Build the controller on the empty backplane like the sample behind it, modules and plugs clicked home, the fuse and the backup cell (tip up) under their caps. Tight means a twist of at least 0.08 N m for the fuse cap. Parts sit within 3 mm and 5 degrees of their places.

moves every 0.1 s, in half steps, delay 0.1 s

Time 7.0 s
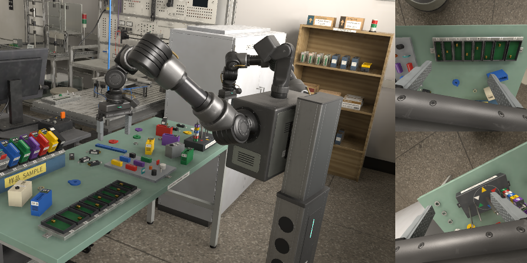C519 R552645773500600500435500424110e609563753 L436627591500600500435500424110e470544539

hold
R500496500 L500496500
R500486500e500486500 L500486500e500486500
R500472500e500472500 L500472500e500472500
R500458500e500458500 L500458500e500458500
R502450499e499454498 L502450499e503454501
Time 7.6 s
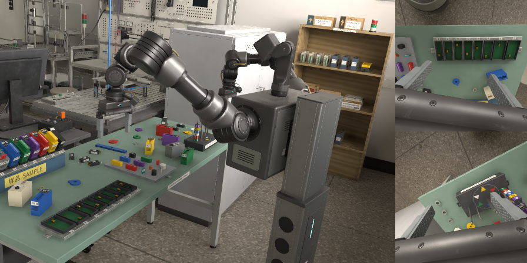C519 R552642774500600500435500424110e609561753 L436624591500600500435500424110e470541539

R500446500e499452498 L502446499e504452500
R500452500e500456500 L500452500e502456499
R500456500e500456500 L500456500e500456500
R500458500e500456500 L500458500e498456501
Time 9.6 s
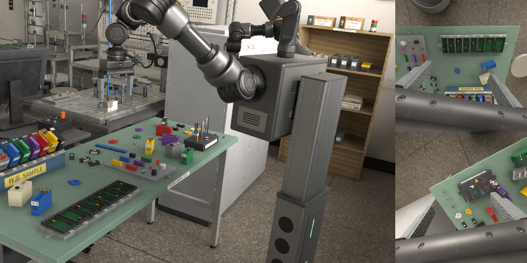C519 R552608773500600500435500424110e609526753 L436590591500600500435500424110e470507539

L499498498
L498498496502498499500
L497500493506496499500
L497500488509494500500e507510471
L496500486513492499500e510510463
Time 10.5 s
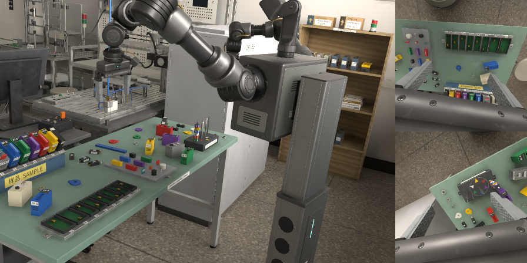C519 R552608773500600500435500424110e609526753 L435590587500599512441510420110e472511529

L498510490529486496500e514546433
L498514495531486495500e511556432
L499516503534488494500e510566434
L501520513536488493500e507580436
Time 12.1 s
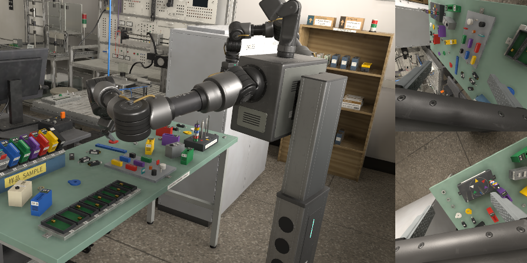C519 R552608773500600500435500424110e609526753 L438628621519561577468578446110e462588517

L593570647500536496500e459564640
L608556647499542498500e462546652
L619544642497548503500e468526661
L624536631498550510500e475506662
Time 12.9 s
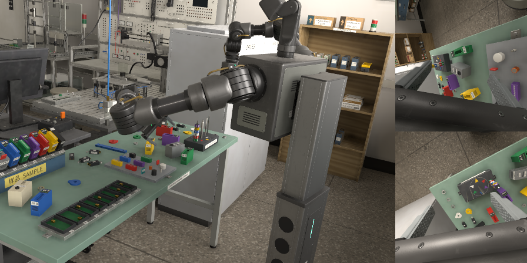C519 R552608773500600500435500424110e609526753 L480649675556566551438574473110e450601578

L580520557490548533500e521440642
L563518544489546535500e530436633
L546516534490542537500e536434617
L530514528491538539500e541428607
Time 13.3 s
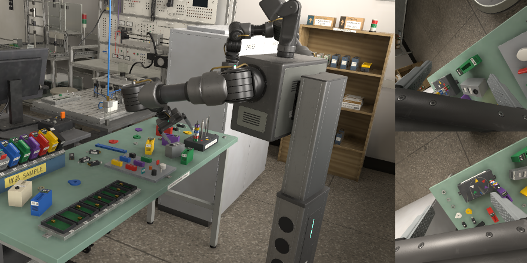C519 R552608774500600500435500424110e609526753 L497654687553580527418557492110e454590607

L514510522491534539500e545430596
L502506519492532536500e547434586
L495502518492530536500e550438574
L487498515494526536500e546442565
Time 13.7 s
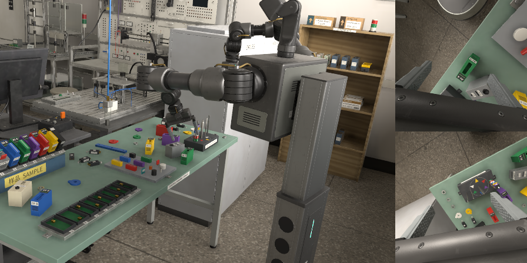C519 R552608774500600500435500424110e609526753 L501656692535593510407534512110e463576627

L482494514495522533500e545450552
L478490514495518528500e542452545
L479492512496516526500
L481490511496512521500
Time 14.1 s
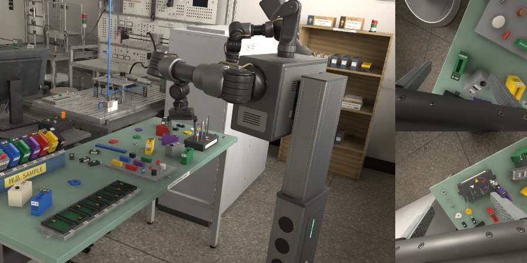C519 R552608774500600500435500424110e609526753 L498656695514599502405513527110e472565638

L484490507497510517500
L487492506499508512500
L493496503500504509500e510484509
L496498502
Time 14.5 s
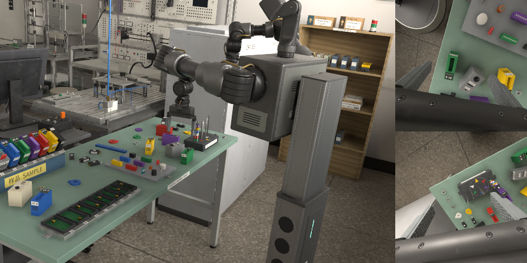C519 R552608774500600500435500424110e609526753 L494654697503600500406503533110e478561642

L500498500
hold
hold
L511512510500500500460
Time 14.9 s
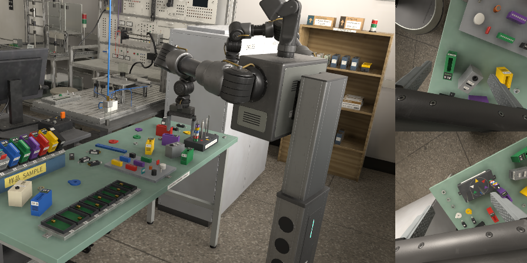C519 R552608773500600500435500424110e609526753 L494653697500600500406500534110e479560643

L525528522500500500460
L541544532500500500460
L546550539502500499464
L544546535
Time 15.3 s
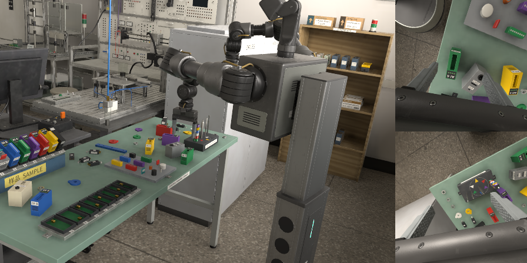C519 R552608773500600500435500424110e609526753 L498658701500600500406500534087e484564647

L532536528
L518518516
L507506506
hold
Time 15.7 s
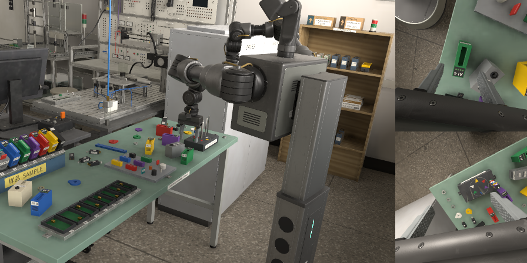C519 R552608774500600500435500424110e609526753 L505666707500600500406500534065e492570652

hold
L499524498
L499548498500500500485
L501564497
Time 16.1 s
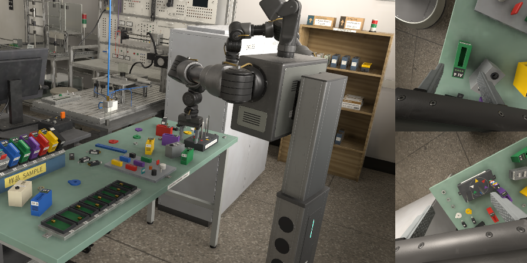C519 R552608773500600500435500424110e609526753 L505669706500600500406500534065e492571652

L500562500
L500558500
L500548500
L502528499
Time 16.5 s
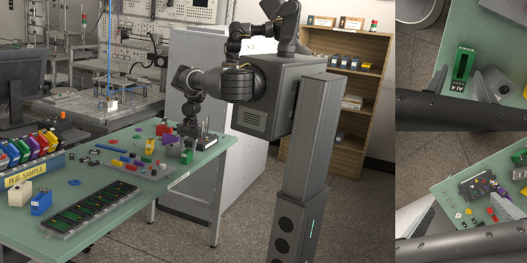C519 R552608774500600500435500424110e609526753 L505681706500600500406500534050e496581653

hold
hold
L498500501500498500472
hold
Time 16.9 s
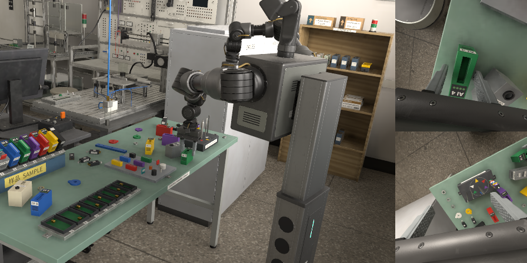C519 R552608773500600500435500424110e609526753 L505683706500600500406500534050e497584653

L500500500
hold
hold
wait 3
L499470498
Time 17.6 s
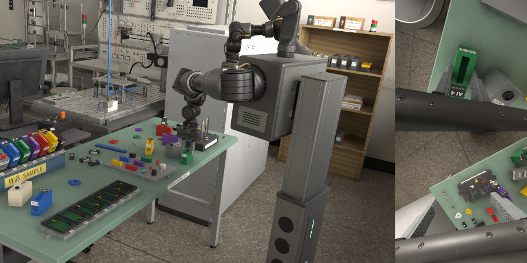C519 R552608774500600500435500424110e609526753 L505683707500600500406500534032e497584653

L497442493e471448493
L479424468500490500500
L464428437500480500500
L442446408499472498500
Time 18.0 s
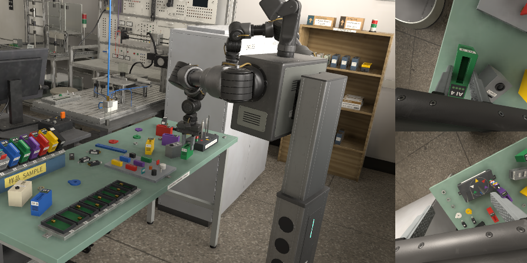C519 R552608774500600500435500424110e609526753 L504676706500600501406500533032e491576651

L429470389499466498500e387476412
L422488377497462499500e393490401
L424496376497462499500e403494390
L426498377500462500500e413498387
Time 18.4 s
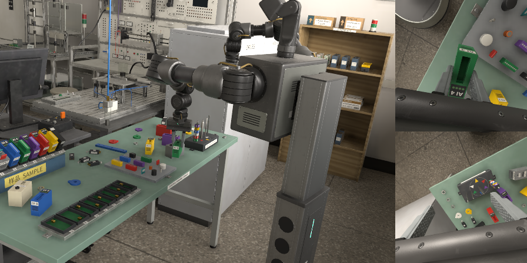C519 R552608773500600500435500424110e609526753 L490667684500600500400500510032e469570634

L426500377500462500500e423498385
L426502377500462500500e433502377
L424500378499462498500e442498375
L425498380499462498500e453494374
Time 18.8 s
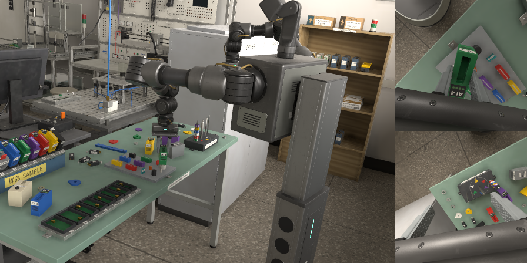C519 R552608774500600500435500424110e609527753 L475667660500600501401500484032e453570610

L425500380498462501500e463496372
L425500380498462501500e472498368
L427500379498462501500e482496370
L427500379500462500500e491492371
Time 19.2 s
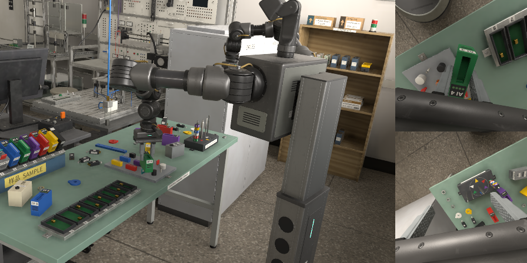C519 R552608774500600500435500424110e609526753 L460667636500600500409500458032e444569584

L426500382500462500500
L425500380500462500500
L425498380498464501500
L425500380498464501500
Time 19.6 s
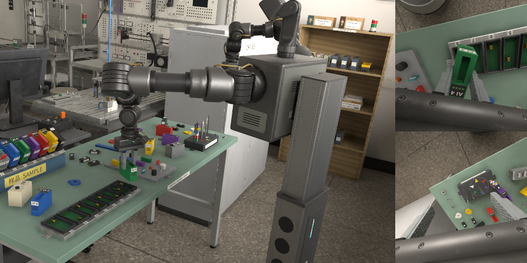C519 R552608773500600500435500424110e609526753 L445667611500600500424501435032e444568558

L426502382500462500500e525492404
L430508386500464500500
L434516396500468500500
L450532417498474501500
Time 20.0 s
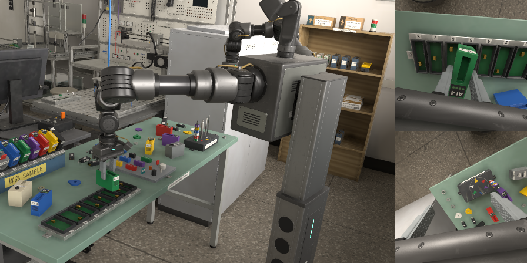C519 R552608773500600500435500424110e609526753 L430668588501600500443501418032e448568538

L467540445499482503500
L484528474
L494510492
L499498503500500500500
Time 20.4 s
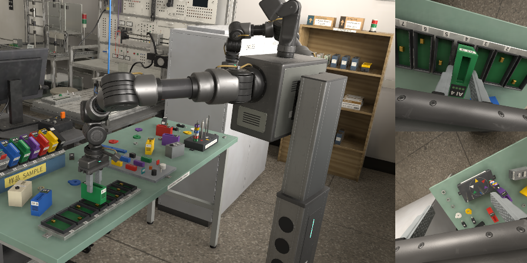C519 R552608773500600500435500424110e609526753 L422674575500600500454500411032e451571533

L501498502
hold
L500506500
L501514502
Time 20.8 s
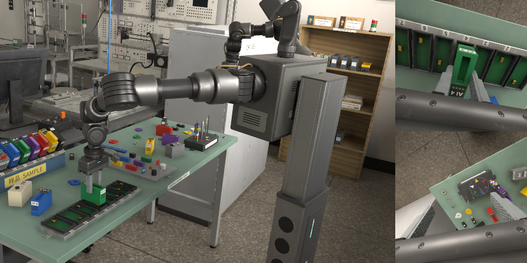C519 R552608773500600500435500424110e609526753 L422674575500600500454500411032e451571533

L503520501
L501522502
L501520502
L502520499
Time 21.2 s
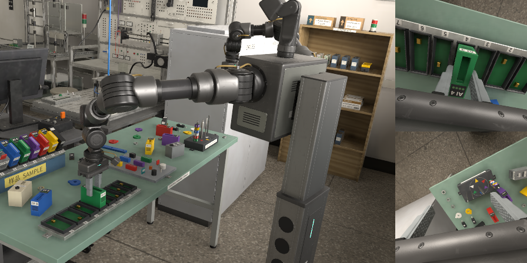C519 R552608773500600500435500424110e609526753 L422678575500600500454500411032e450573534

L500526500
L500530500
L500532500
hold
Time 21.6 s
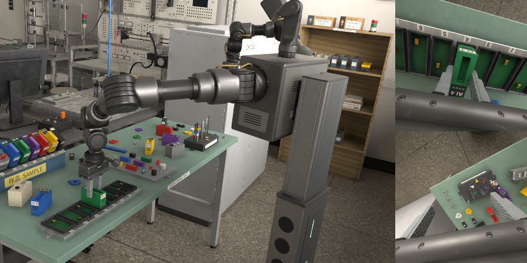C519 R553608773499600500435500424110e609526753 L422680575499600500454499411032e450574535

hold
L502518499
L502512499
L500504500
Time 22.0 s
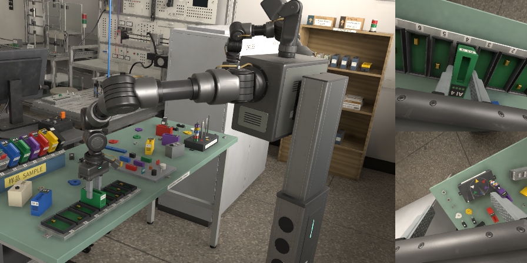C519 R553608773499600500435500424110e609526753 L422680575499600500454499411032e450574535

L500498500
hold
hold
hold
L500498500499500498510
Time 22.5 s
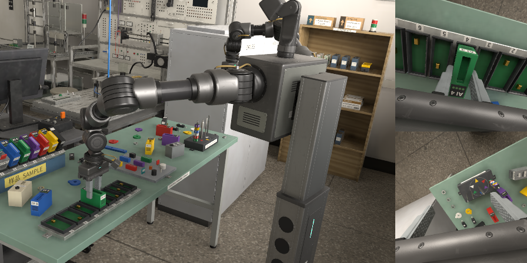C519 R552608773500600500435500424110e609526753 L422680575499600500454500411032e450574534

L500500500500500500507
hold
L502498499
L502478499
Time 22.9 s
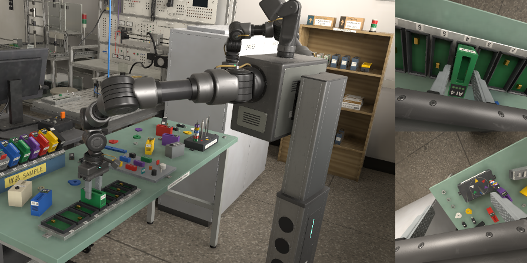C519 R552608773500600500435500424110e609526753 L422680575499600500454500411041e450574534

L502458504499502498500e503472492
L503440521499508498500
L504432538500514500519
L506440552500520500500
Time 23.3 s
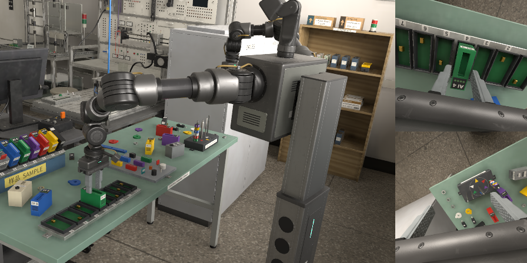C519 R552608773500600500435500424110e609526753 L422673576500600500453500412039e450570534

L504456553500520500500
L503478536499514498500
L502492514
hold
